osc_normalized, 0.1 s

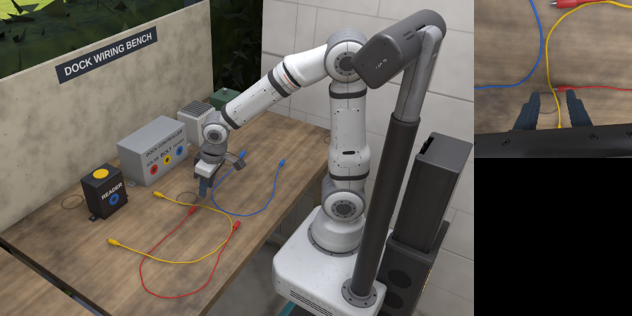R 415 163 968, 19 5 -98, -22 98 0, 36. Camera -219 873 1761, 48 -65 -58, -81 -59 -1

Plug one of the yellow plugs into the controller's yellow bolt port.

[0.142, 0.036, 0.015, 0.015, -0.074, -0.028, 0.34]
